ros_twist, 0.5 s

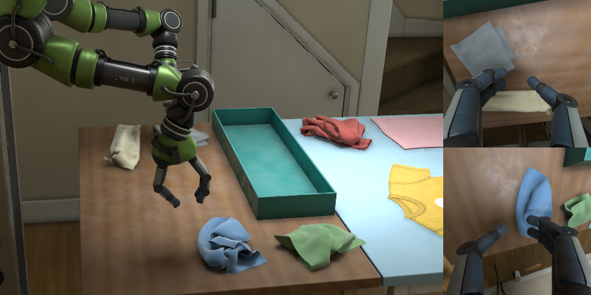R 314 -272 123, 25 0 -97, 97 0 25, 32, tips 0 -25 145, 12 24 147, -12 24 147. L 342 253 119, 11 -2 -99, -23 -97 0, 34, tips 0 26 145, 12 -25 147, -12 -25 147. Base. Camera 127 -1543 788, 18 90 -39, 98 -18 4

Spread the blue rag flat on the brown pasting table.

right_twist: {linear: {x: 0.000, y: 0.000, z: 0.000}, angular: {x: 0.00, y: 0.00, z: 0.00}}
right_gripper: {position: 0.032}
right_thumb: {thumb_x: 0.000, thumb_y: 0.000, thumb_z: 0.000}
right_index: {index_x: 0.000, index_y: 0.000, index_z: 0.000}
right_middle: {middle_x: 0.000, middle_y: 0.000, middle_z: 0.000}
left_twist: {linear: {x: -0.030, y: -0.148, z: 0.008}, angular: {x: 0.05, y: 0.01, z: -0.21}}
left_gripper: {position: 0.034}
left_thumb: {thumb_x: 0.000, thumb_y: 0.000, thumb_z: 0.000}
left_index: {index_x: 0.000, index_y: 0.000, index_z: 0.000}
left_middle: {middle_x: 0.000, middle_y: 0.000, middle_z: 0.000}
cmd_vel: {linear: {x: 0.000, y: 0.000}, angular: {z: 0.000}}
